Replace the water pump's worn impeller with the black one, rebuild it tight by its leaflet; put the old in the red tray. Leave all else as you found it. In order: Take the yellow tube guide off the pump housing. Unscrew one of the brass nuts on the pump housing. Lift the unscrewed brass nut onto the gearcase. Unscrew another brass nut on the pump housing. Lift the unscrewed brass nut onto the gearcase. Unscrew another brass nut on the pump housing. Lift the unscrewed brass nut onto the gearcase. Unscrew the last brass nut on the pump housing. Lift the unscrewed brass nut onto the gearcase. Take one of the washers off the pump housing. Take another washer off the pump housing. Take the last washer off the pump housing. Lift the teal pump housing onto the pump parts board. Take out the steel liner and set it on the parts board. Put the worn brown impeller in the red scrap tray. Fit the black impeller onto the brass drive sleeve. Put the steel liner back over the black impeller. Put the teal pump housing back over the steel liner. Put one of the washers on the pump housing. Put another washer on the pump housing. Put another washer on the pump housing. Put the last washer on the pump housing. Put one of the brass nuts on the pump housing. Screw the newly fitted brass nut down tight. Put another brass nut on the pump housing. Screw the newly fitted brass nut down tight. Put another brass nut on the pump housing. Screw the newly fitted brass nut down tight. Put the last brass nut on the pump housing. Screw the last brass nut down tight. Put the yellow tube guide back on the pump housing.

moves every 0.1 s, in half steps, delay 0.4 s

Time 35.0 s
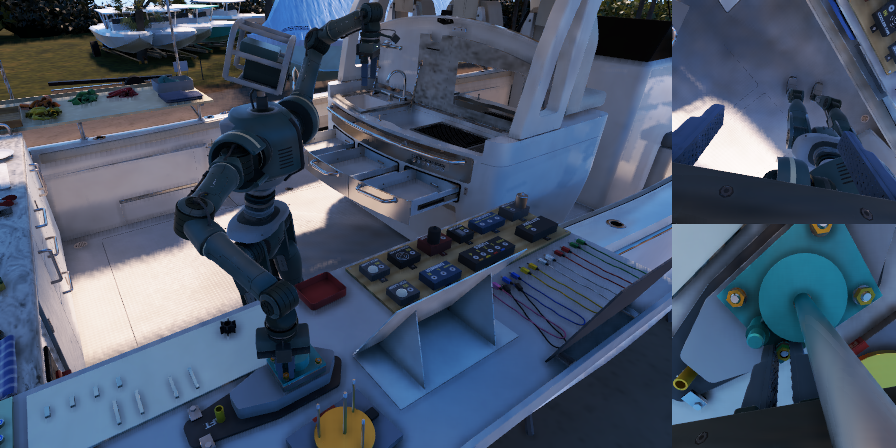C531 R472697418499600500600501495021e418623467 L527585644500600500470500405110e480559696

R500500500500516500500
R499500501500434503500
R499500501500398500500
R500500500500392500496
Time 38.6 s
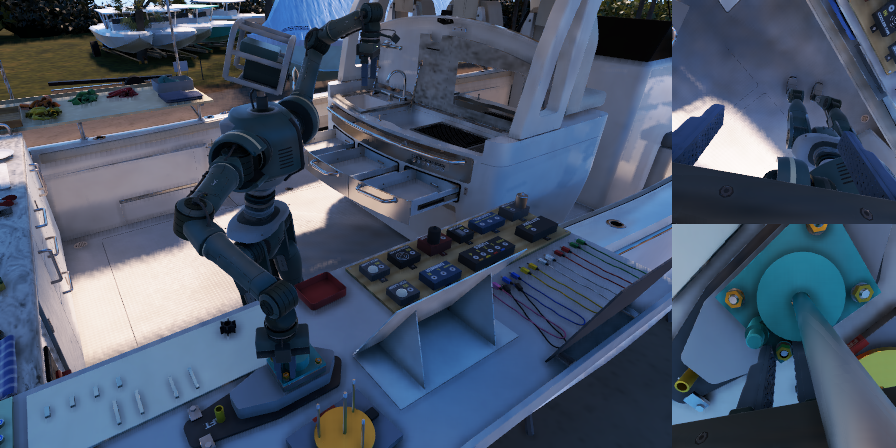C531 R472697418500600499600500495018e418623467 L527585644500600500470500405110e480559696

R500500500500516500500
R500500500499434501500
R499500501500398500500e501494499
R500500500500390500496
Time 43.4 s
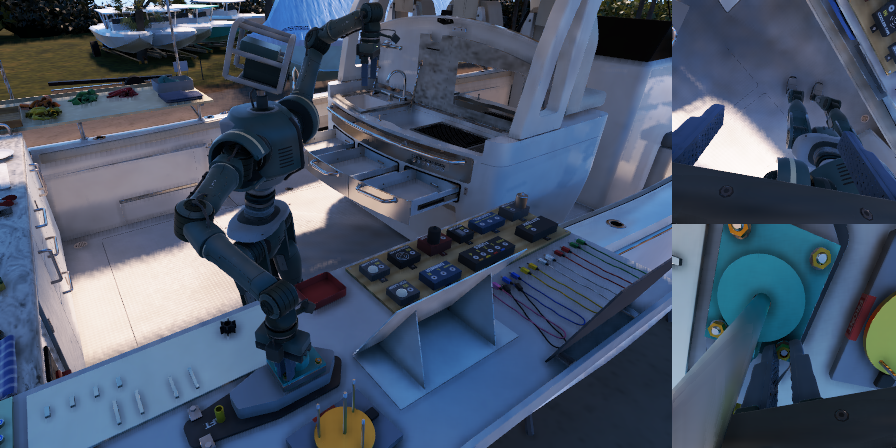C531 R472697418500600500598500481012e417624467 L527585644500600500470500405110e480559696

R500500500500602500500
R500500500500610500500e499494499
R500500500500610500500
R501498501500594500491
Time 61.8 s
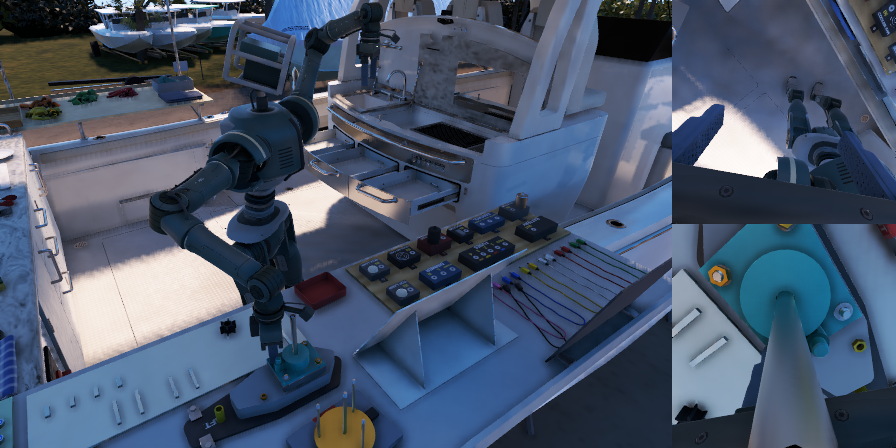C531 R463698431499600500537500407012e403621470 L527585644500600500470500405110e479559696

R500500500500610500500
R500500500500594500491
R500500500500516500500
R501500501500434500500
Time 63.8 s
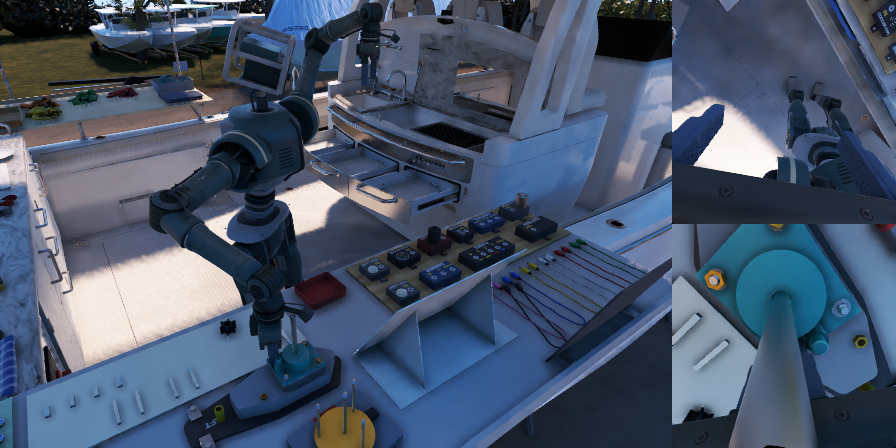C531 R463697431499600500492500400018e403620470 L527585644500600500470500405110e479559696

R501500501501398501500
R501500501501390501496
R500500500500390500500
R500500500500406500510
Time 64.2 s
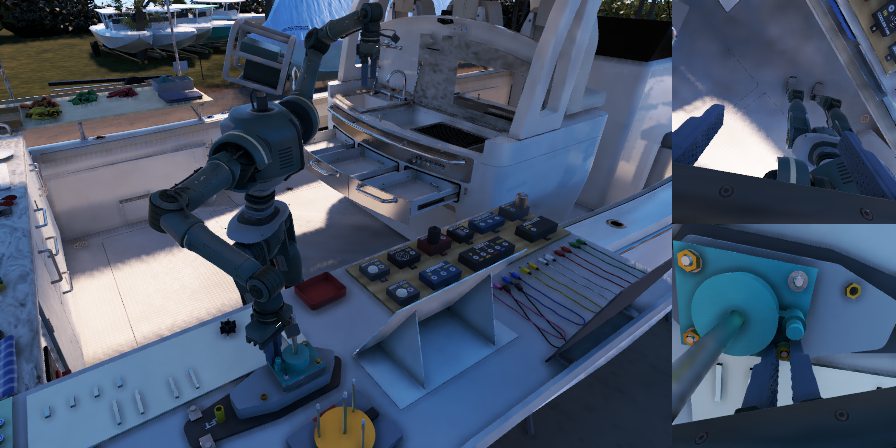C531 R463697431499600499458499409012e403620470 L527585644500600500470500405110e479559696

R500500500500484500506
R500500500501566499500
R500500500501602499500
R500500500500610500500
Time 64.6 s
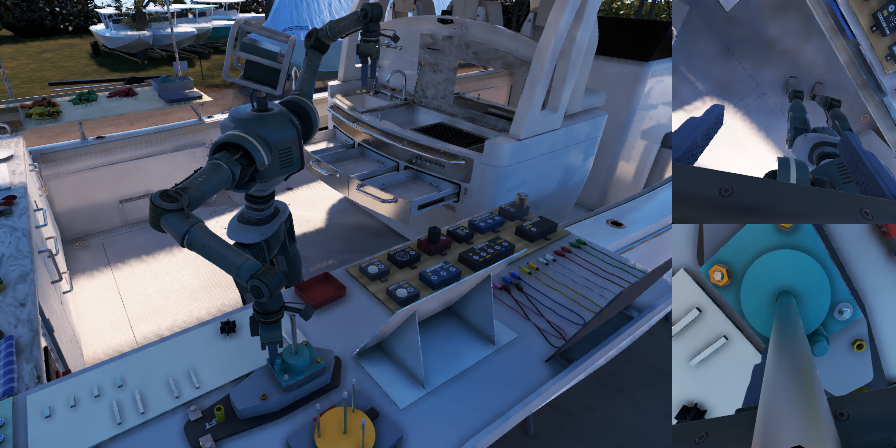C531 R463697431499600500537500407012e403620470 L527585644500600500470500405110e479559696

R500500500500610500500
R500500500500594500491
R500500500500518500500
R500500503500434500500
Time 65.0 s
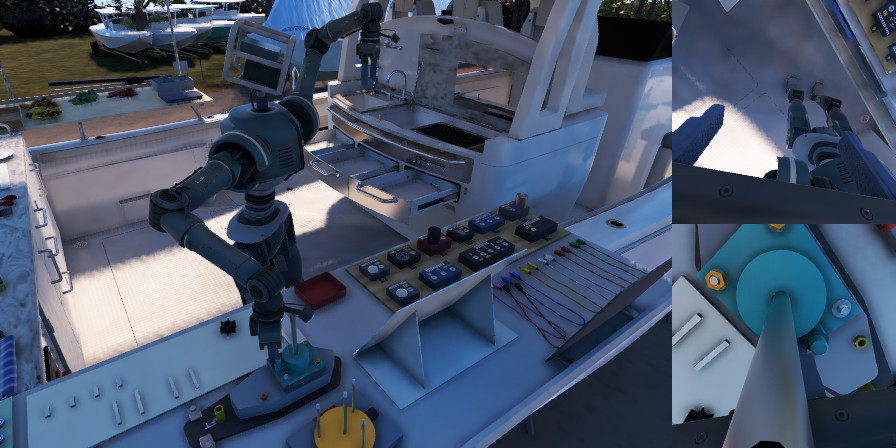C531 R463697431499600500492500400018e403619470 L527585644500600500470500405110e479559696

R500500503499396501500
R500500500500390500496e497506500
R500500500500390500500
R500500500500406500510
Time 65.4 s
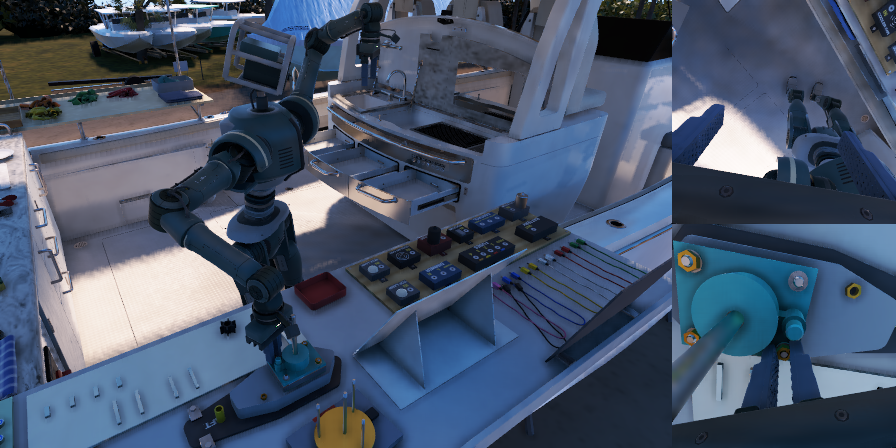C531 R463697431500600500457500410012e403619470 L527585644500600500470500405110e479559696

R500500500500482500506
R500500500500566500500
R500500500500602500500
R500500500500608500500
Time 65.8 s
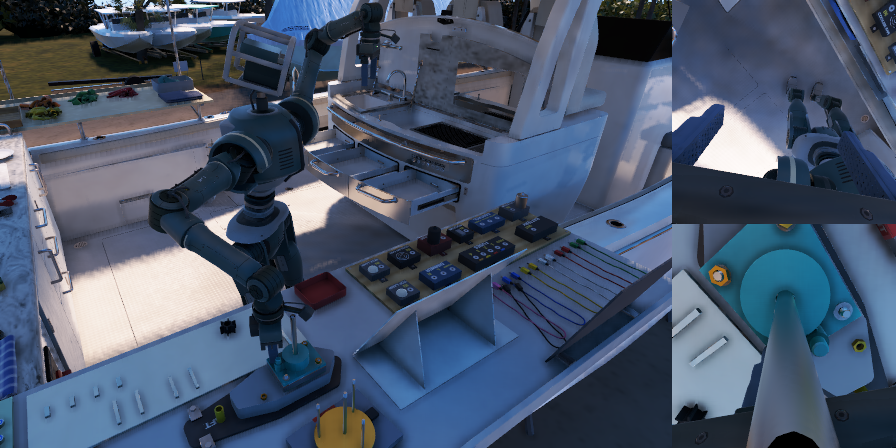C531 R463697431500600500537500407012e403620470 L527585644500600500470500405110e479560695

R500500500500610500500
R500500500500596500491
R500500500500518500500
R501500501500434500500
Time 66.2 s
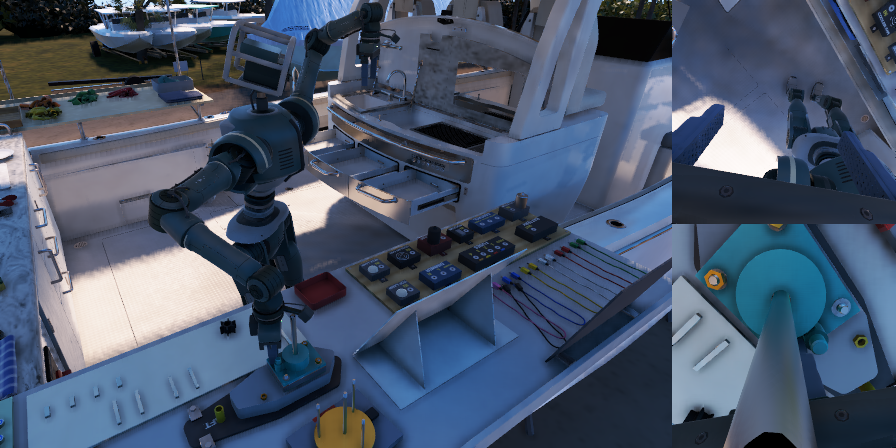C531 R463697431499600500492500400018e403620470 L527585644500600500470500405110e479560695

R501500501500396500500
R501500501500390500496
R501500501500390500500
R500500500500406500510
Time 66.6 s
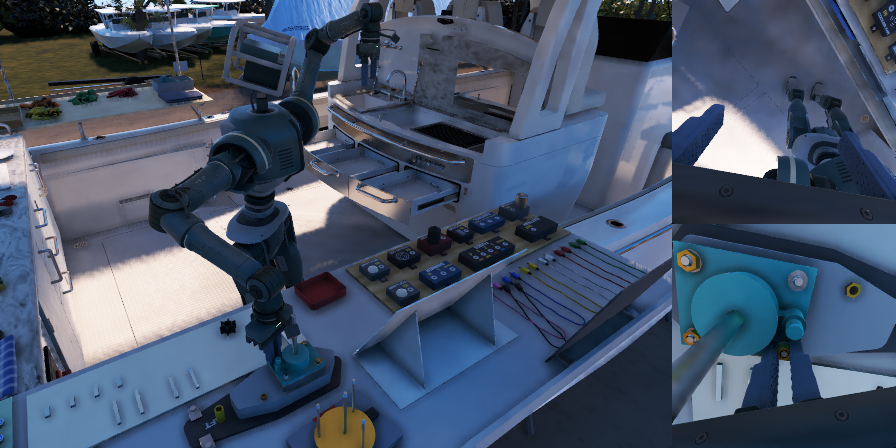C531 R463697431499600500457500410012e403620470 L527585644500600500470500405110e479560695

R500500500500484500506
R500500500500566500500
R500500500500602500500
R500500500500610500500
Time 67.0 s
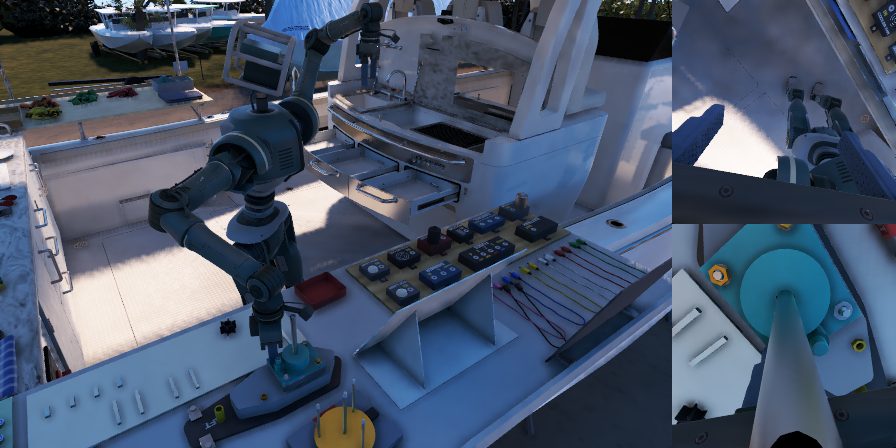C531 R463697431499600500537500407013e403619470 L527585644500600500470500405110e479560695

R500500500500610500500
R500500500500594500491e497506500 Le500498500
R500500500500516500500
R501500501500434500500
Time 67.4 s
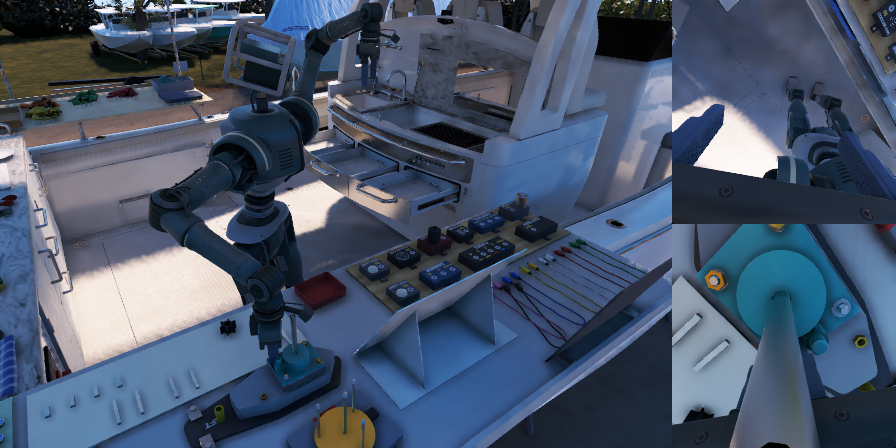C531 R463697431499600500491500400018e403619470 L527585644500600500470500405110e479560695

R501500501500396500500
R501500501500390500496
R501500501500390500500
R501500501500406500510
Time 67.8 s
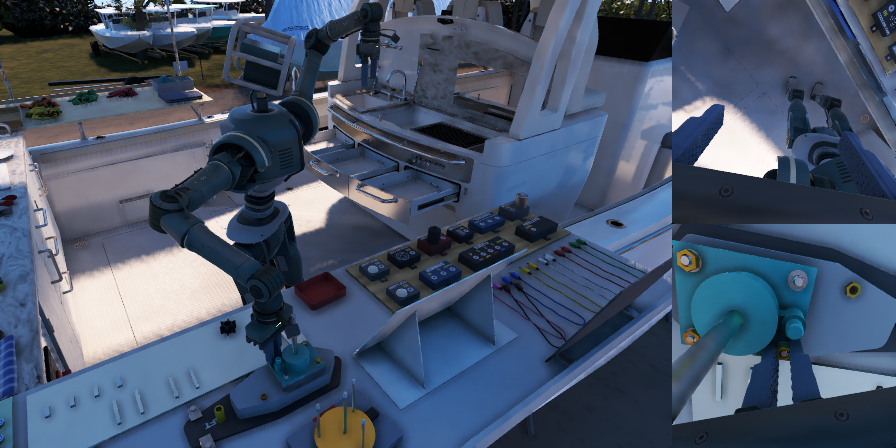C531 R463697431499600500458499409012e403620470 L527585644500600500470500405110e479560695

R501500501501484499506
R499500499501566499500
R499500499500602500500
R500500500500610500500
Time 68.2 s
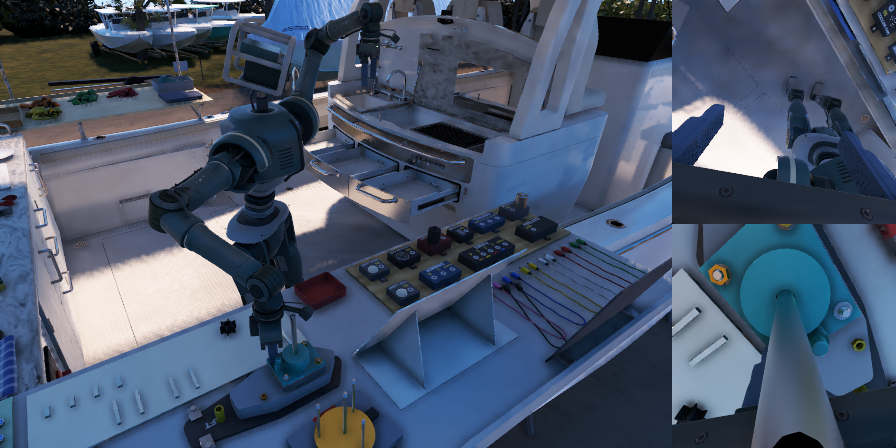C531 R463697431499600499537500407014e403620470 L527585644500600500470500405110e479560695

R500500500500610500500
R500498500500594500491
R500500500500516500500
R501500501500434500500
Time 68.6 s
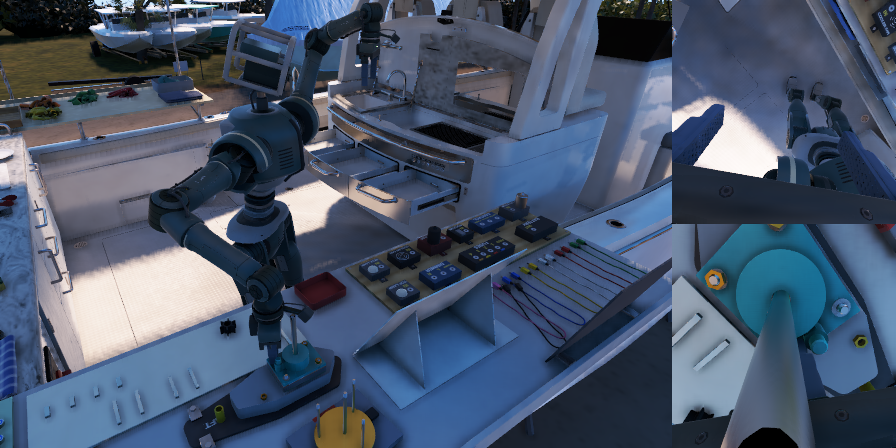C531 R463697431499600500491500400018e403620470 L527585644500600500470500405110e479560696

R501500501500396500500
R501500501500390500496
R501500501500390500500
R500500500500406500510
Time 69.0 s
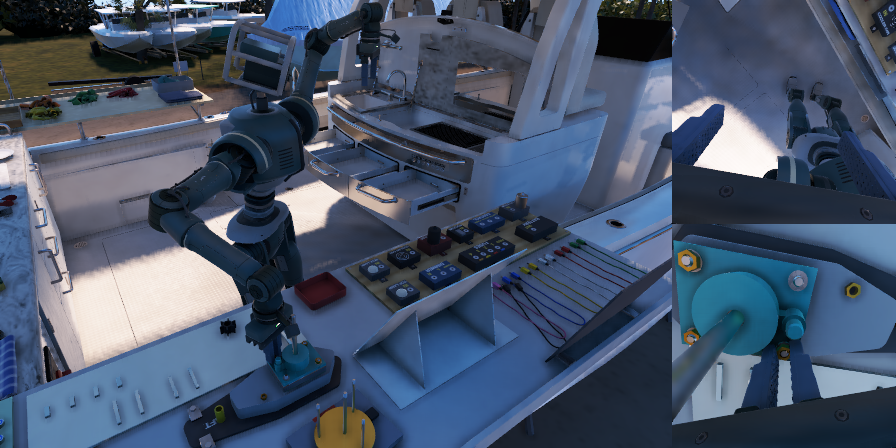C531 R463697431500600500458500409012e403619470 L527585644500600500470500405110e479560695

R500500500500484500506
R500500500500566500500
R500500500500602500500e499508501 Le500498500
R500500500500610500500
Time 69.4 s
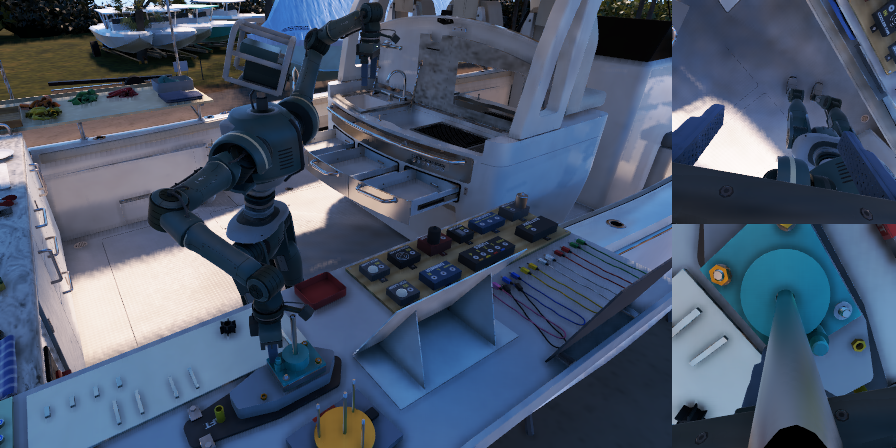C531 R463697431500600500537500407013e403619470 L527585644500600500470500405110e479560695

R501498499500612500500
R497502500500594500491
R500500500500516500500
R500500503500434500500
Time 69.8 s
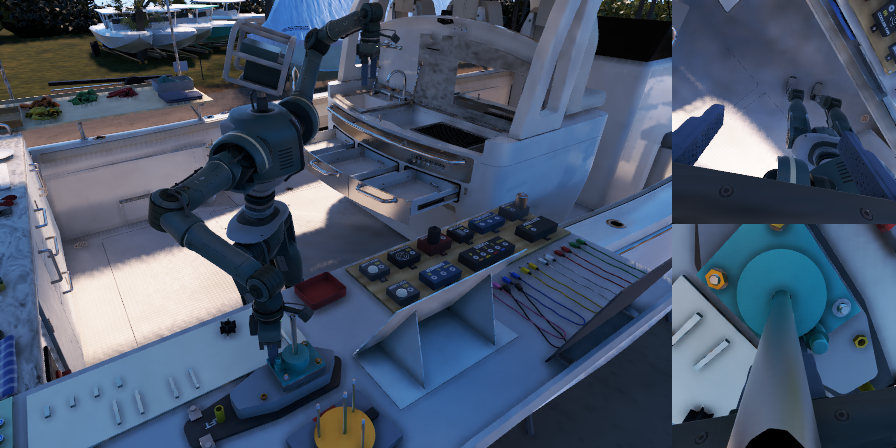C531 R463697431500600500492500400018e403620470 L527585644500600500470500405110e479559696

R500500503500398500500
R500500503501390501496
R500500500501388501500
R500500500500396500500
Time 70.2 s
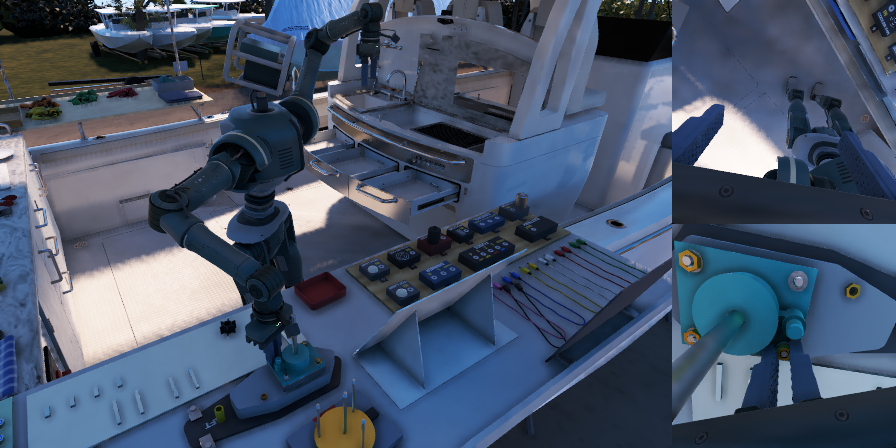C531 R463697431499600500458500409012e403620470 L527585644500600500470500405110e479559696

R500500500500438500500
R500500500500478500500
hold
hold
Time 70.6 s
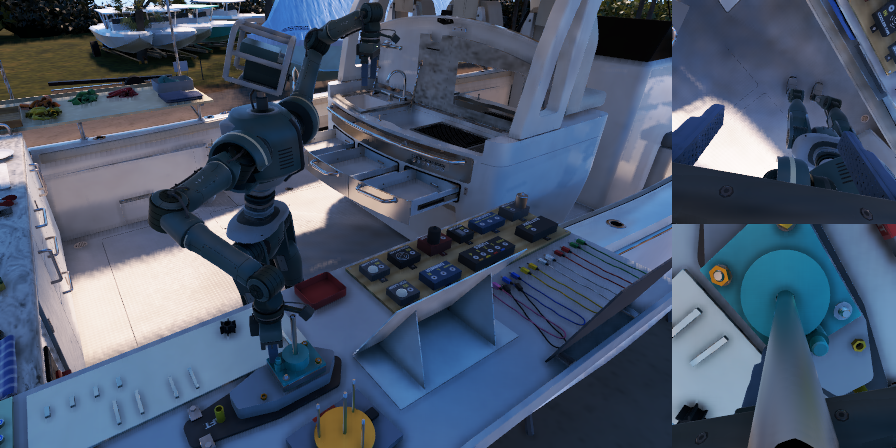C531 R463697431499600500538500407012e403620470 L527585644500600500470500405110e479559696

R500500500500548500510
R500500500500594500506
R500500500500608500500
R500500500500610500500
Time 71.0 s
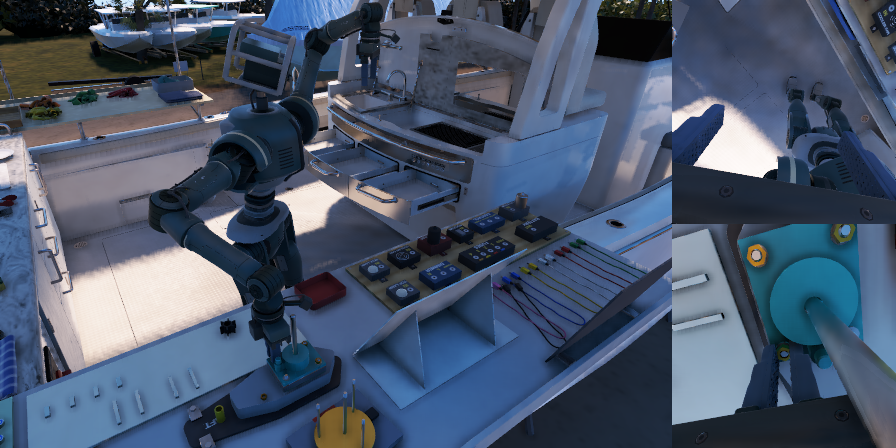C531 R463697431499600500555500416012e403620470 L527585644500600500470500405110e479559696

R500500500500610500500
R500500500500594500491
R500500500500516500500
R501500501500434500500
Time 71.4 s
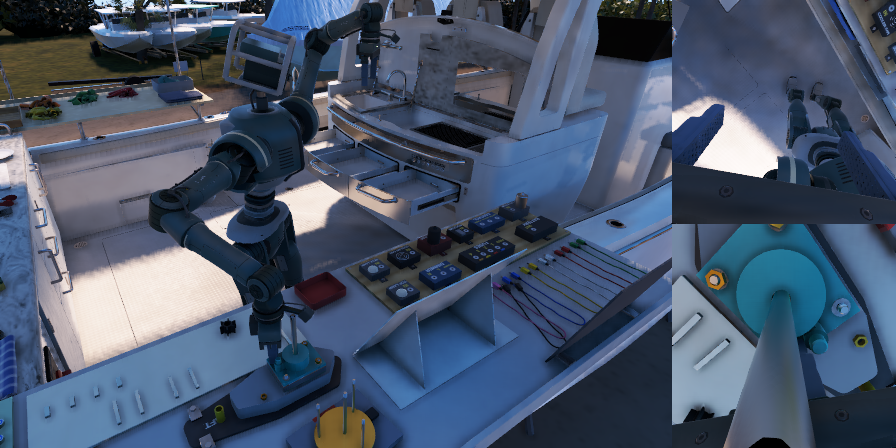C531 R463697431499600500491500400018e403620470 L527585644500600500470500405110e479559696

R501500501500396500500
R501500501500390500496
R501500501500390500500
R500500500500406500510
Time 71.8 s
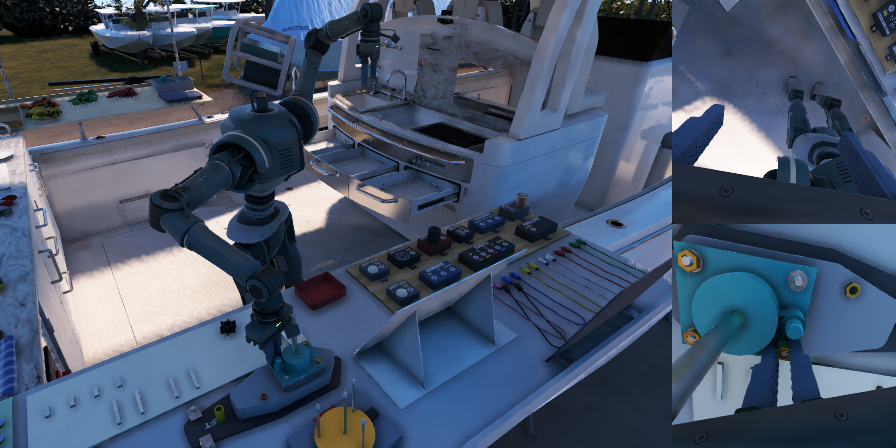C531 R463697431499600500458500409012e403620470 L527585644500600500470500405110e479559696

R500500500500484500506
R500500500500566500500
R500500500500602500500e497506500 Le500498500
R500500500500610500500
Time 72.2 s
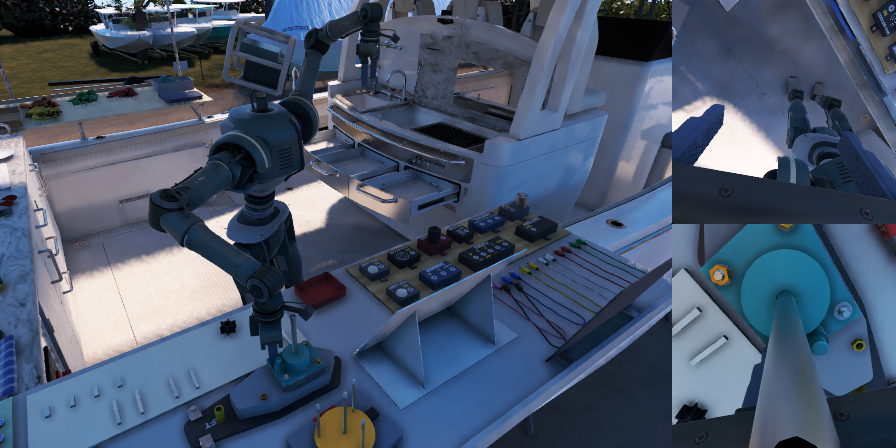C531 R463697431499600500537500407012e403619470 L527585644500600500470500405110e479559696

R501500499499610499500
R497502500500594500491
R500498500500518500500
R501498501500434500500
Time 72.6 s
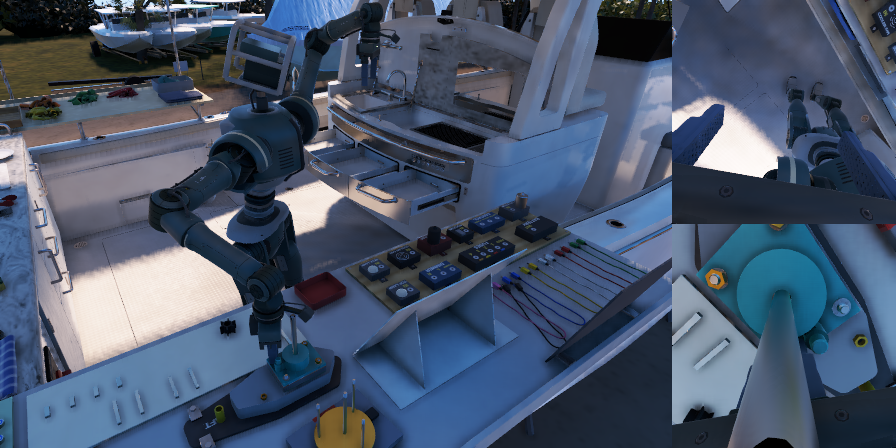C531 R463697431499600500492500400018e403620470 L527585644500600500470500405110e479559696

R501498501500396500500
R501498501500390500496
R501500501500390500500
R500500500500406500510
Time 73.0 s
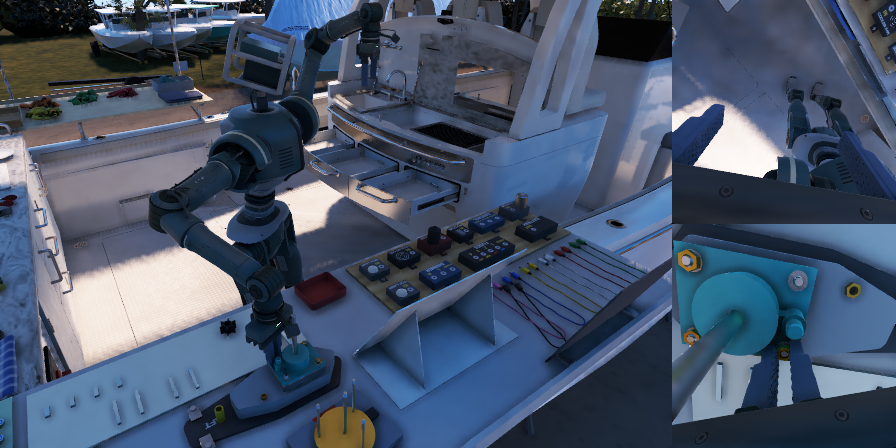C531 R463697431499600500458500409013e403620470 L527585644500600500470500405110e479559696

R500500500500484500506
R500500500500566500500
R500500500500602500500
R500500500500610500500
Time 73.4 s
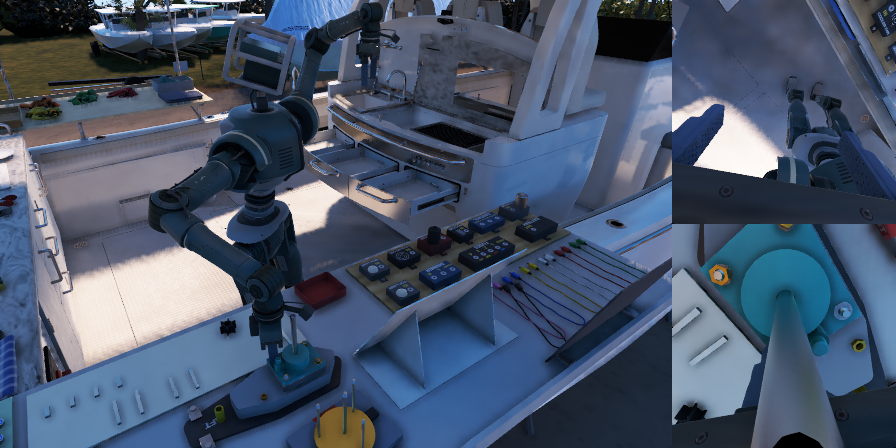C531 R463697431499600500537500407013e403620470 L527585644500600500470500405110e479559696

R500500500500610500500
R500500500500594500491
R500500500500518500500
R500500503500434500500
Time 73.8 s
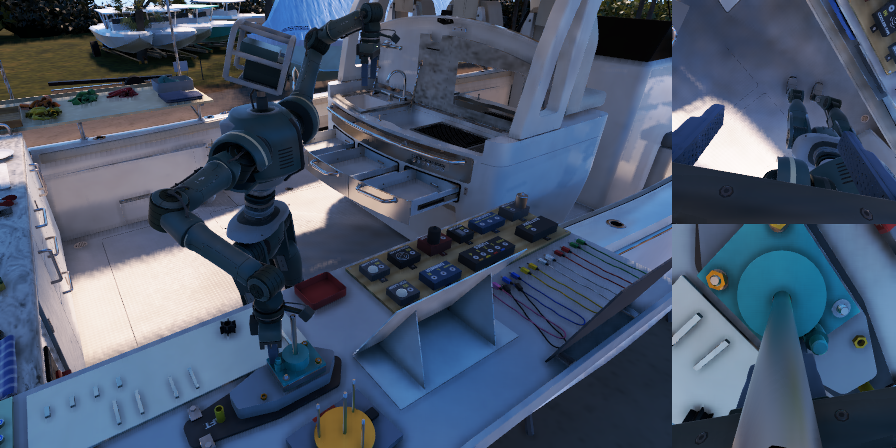C531 R463697431499600500492500400018e403620470 L527585644500600500470500405110e479559696

R500500503500396500500
R499500501500390500496
R499500501500390500500
R500500500501404501510e500508500 Le499500501
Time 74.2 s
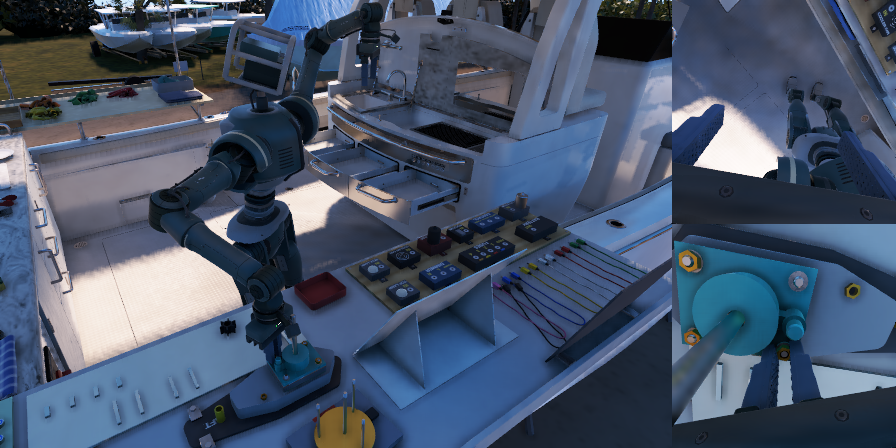C531 R463697431499600500458499409012e403619470 L527585644500600500470500405110e479559696

R500500500501482501506
R500500500500566500500
R499500501500604500500
R500498500500610500500
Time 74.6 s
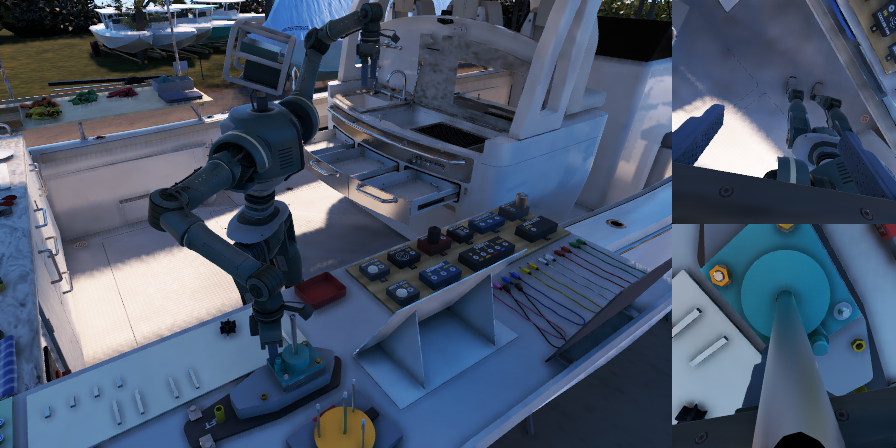C531 R463697431500600500537500407012e403620470 L527585644500600500470500405110e479559696

R500500500500610500500
R500500500500594500491
R500500500500516500500
R501500501500434500500
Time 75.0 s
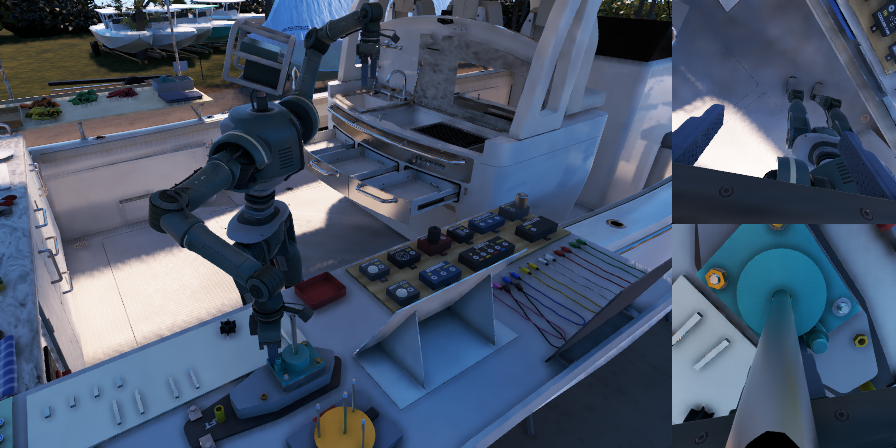C531 R463697431499600500491500400018e403620470 L527585644500600500470500405110e479559696

R501500501500398500500
R501500501500390500496
R501500501500390500500
R501500501500406500510
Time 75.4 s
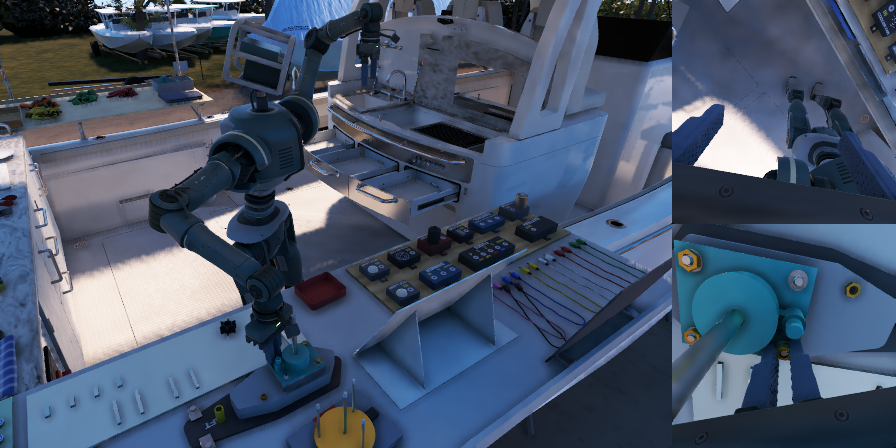C531 R463697431499600500458500409012e403620470 L527585644500600500470500405110e479559696

R501500501500482500506
R500500500500566500500
R499500499500604500500
R499500499499610499500
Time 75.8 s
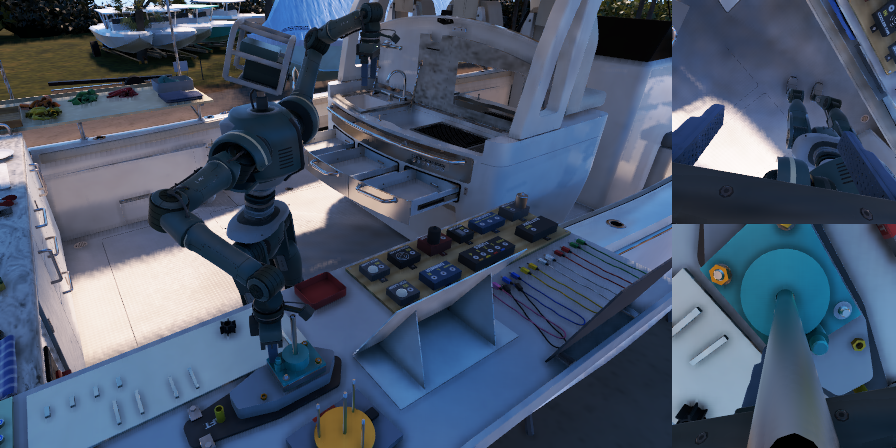C531 R463697431499600500537500407012e403619470 L527585644500600500470500405110e479559696

R499500499499610499500
R500500500500594500500
R500500500500516500491
R500500500500434500500
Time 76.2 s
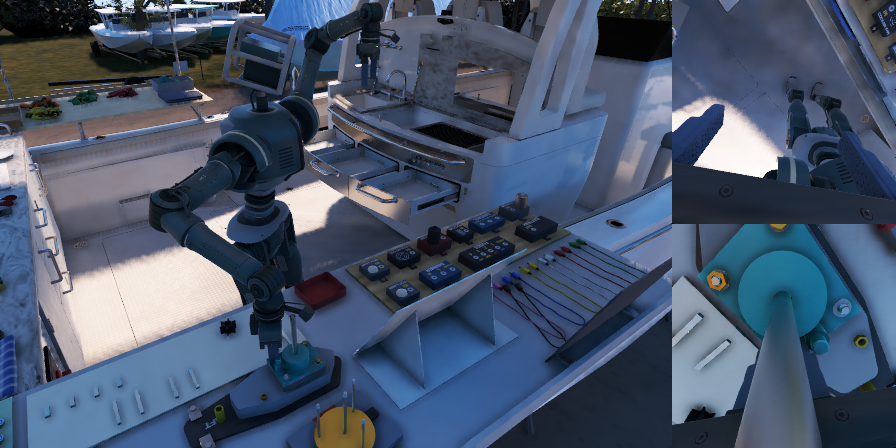C531 R463697431499600500491500400022e403619470 L527585644500600500470500405110e479559696

R501500501500396500500e499508501 Le499500501
R501500501500390500500
R501500501500390500496
R501500501501406501510
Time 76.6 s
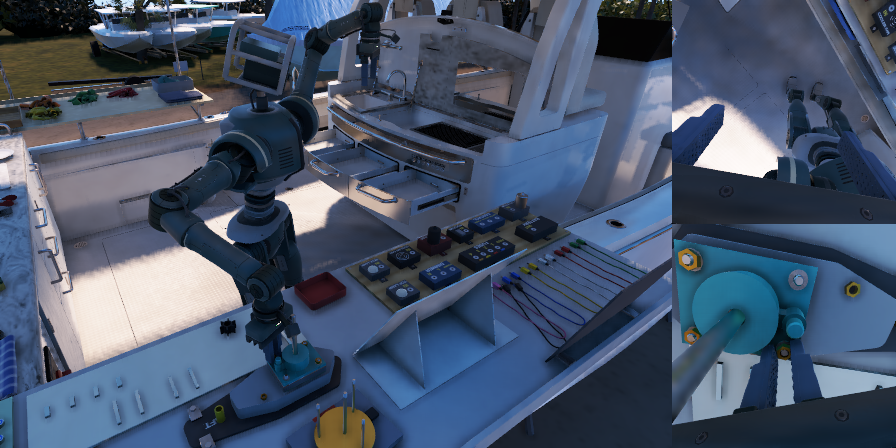C531 R463697431499600500458499409013e403619470 L527585644500600500470500405110e479559696

R501500501501484501506
R500500500500566500500
R499500499500602500500
R500500500500610500500
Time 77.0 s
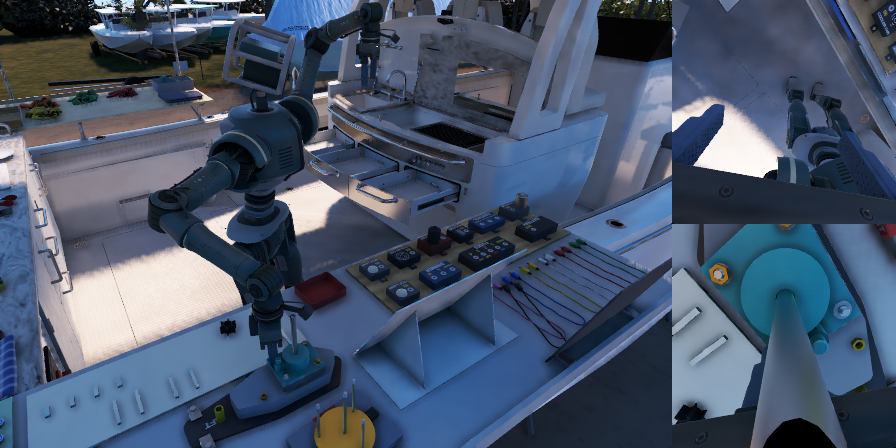C531 R463697431499600499537500407012e403620470 L527585644500600500470500405110e479559696

R500500500499610499500
R500500500499594499491
R500498500500516500500
R501498501500434500500
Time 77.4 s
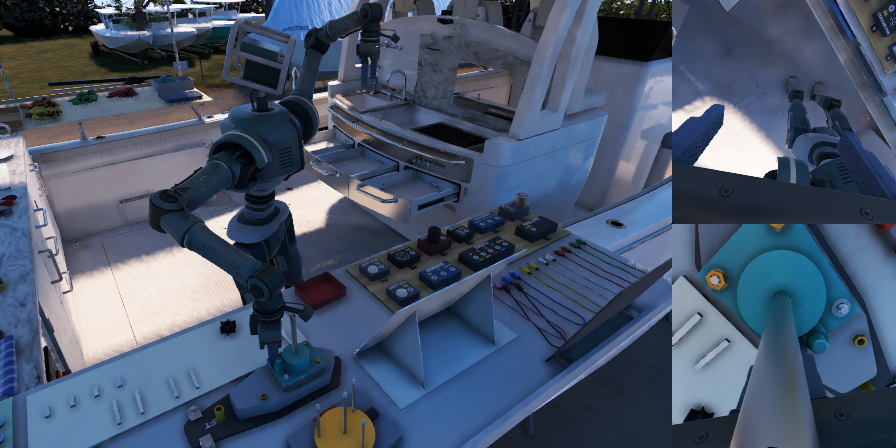C531 R463697431499600500492500400018e403620470 L527585644500600500470500405110e479559696

R501498501500398500500
R501500501500390500496
R500500500500390500500
R500500500501398501500
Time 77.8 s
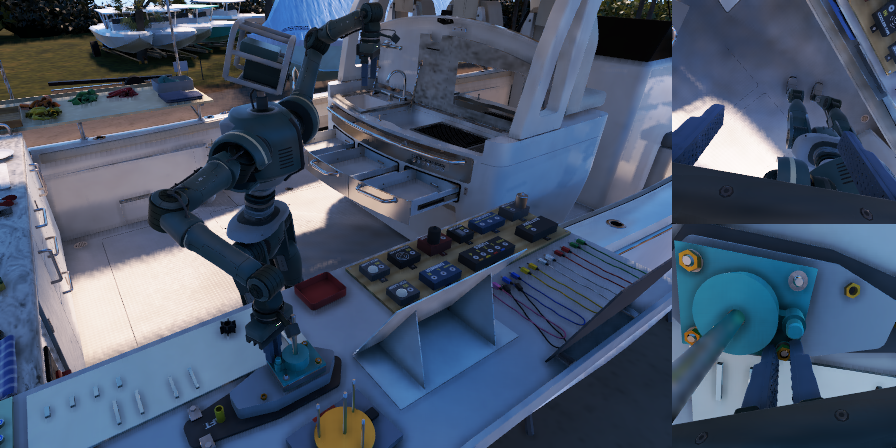C531 R463697431499600500458499409013e403620470 L527585644500600500470500405110e479559696

R500500500501438501500
R500500500500478500500
hold
hold
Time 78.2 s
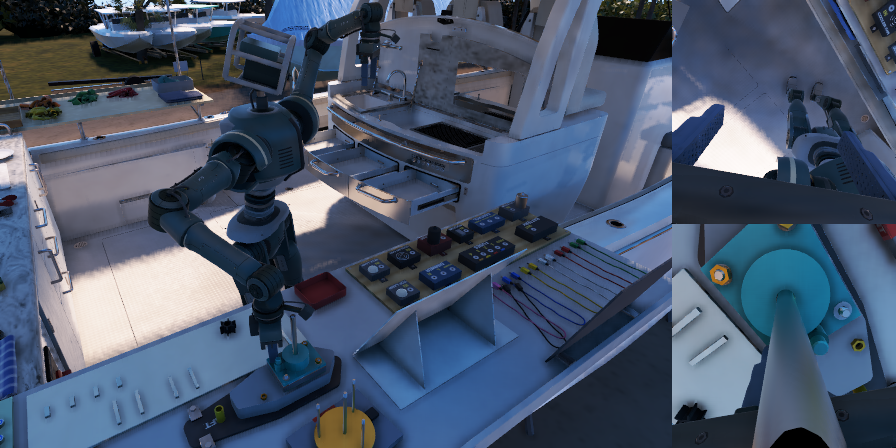C531 R463697431500600500538500407012e403619470 L527585644500600500470500405110e479559696

R500500500500548500510
R500500500500594500506
R500500500500608500500
R500500500500610500500
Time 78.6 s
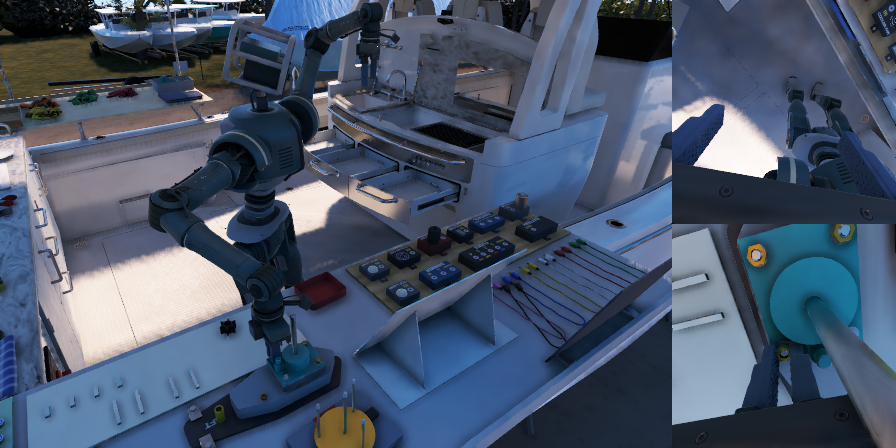C531 R463697431499600500555500416012e403619470 L527585644500600500470500405110e479559696

R500500500499610499500
R500500500499594499491
R500498500500516500500e497506500
R500500503501434501500
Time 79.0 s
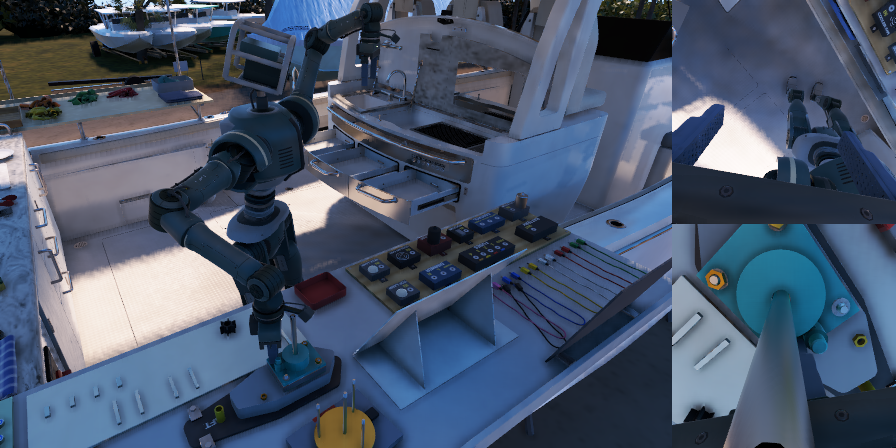C531 R463697431499600500491500400018e403619470 L527585644500600500470500405110e479559696

R501500501500398500500
R501500501500390500496
R500500500500390500500
R500500500500406500510
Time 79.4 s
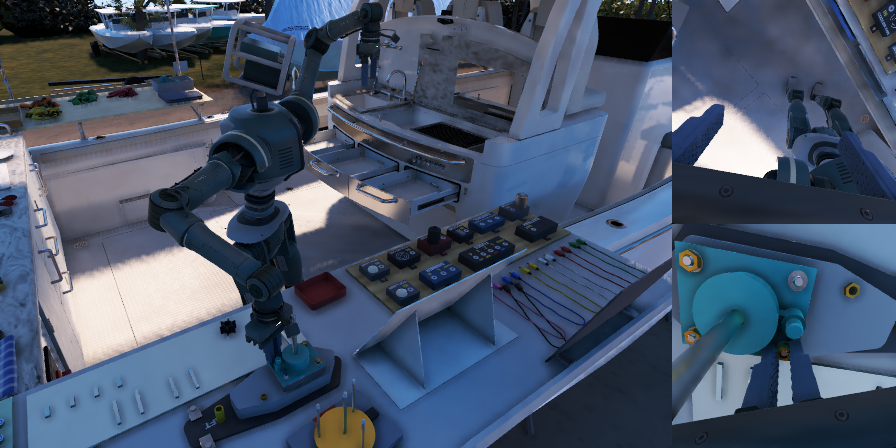C531 R463697431499600500458500409012e403620470 L527585644500600500470500405110e479560695

R500500500500482500506
R500500500500566500500
R500500500500604500500
R500500500500610500500
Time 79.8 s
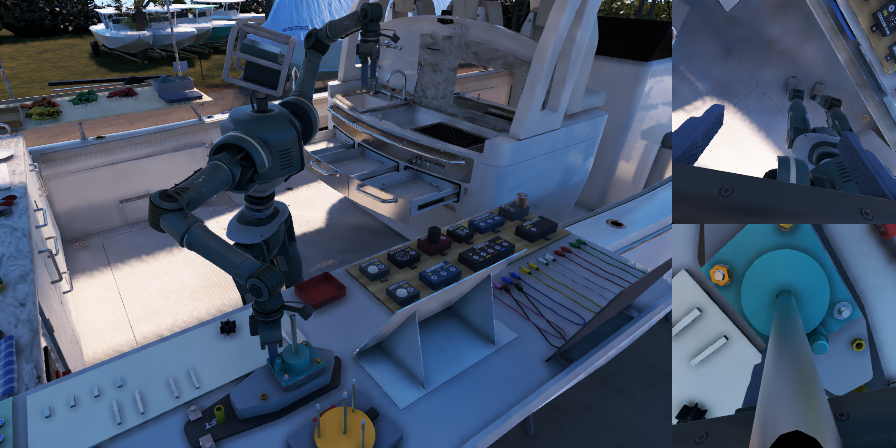C531 R463697431500600500537500407012e403620470 L527585644500600500470500405110e479560695

R500500500500610500500
R500500500500594500491
R500500500500516500500
R500500503500434500500
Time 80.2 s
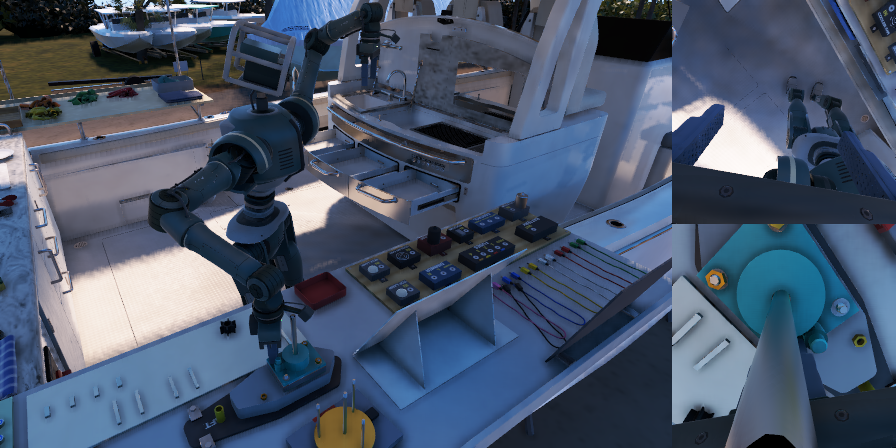C531 R463697431499600500491500400018e403620470 L527585644500600500470500405110e479560695

R500500503500398500500
R501500501500390500496
R500500500500388500500
R500500500501404501510
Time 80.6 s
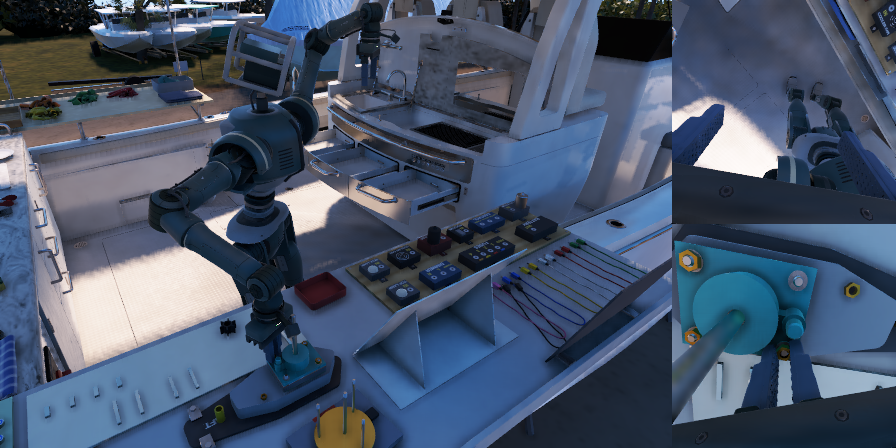C531 R463697431499600500458499409012e403619470 L527585644500600500470500405110e479560695

R500500500501484501506
R500500500500566500500
R500500500500604500500e496506501 Le500498500
R500500500500610500500
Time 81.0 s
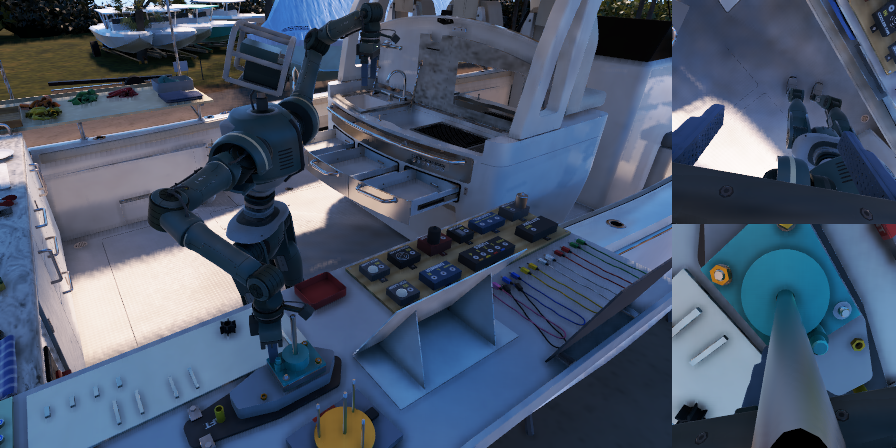C531 R463697431500600500537500407012e403619470 L527585644500600500470500405110e479560695

R500498500499608499500
R499500501500594500491
R500500500500518500500
R501500501500434500500
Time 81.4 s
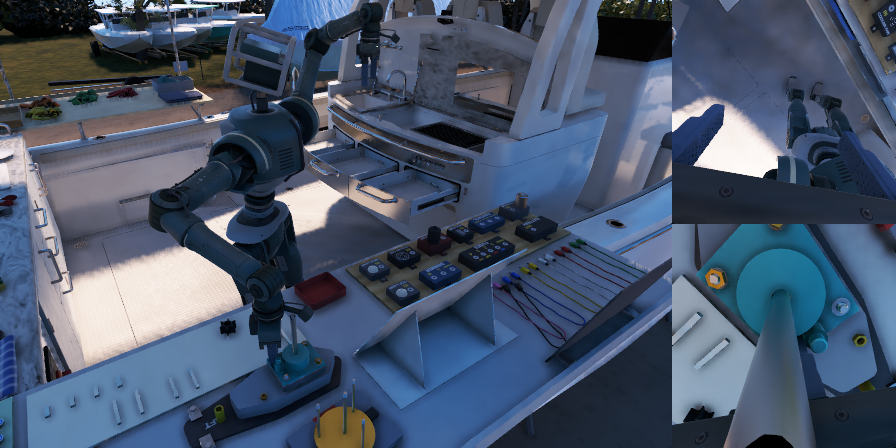C531 R463697431499600500491500400018e403620470 L527585644500600500470500405110e479559695

R501500501500396500500
R501500501500390500496
R501500501500390500500
R501500501500406500510
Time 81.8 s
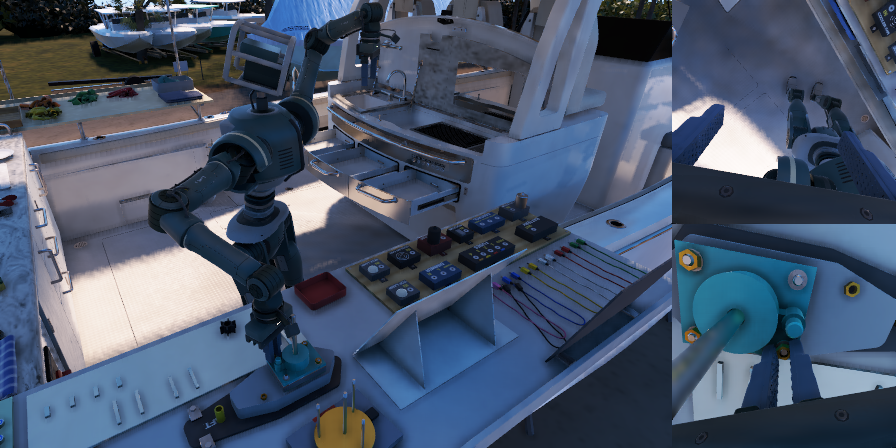C531 R463697431499600500457500410012e403620470 L527585644500600500470500405110e479559695

R501500501500484500506
R500500500500566500500
R500500500500602500500
R500500500500610500500
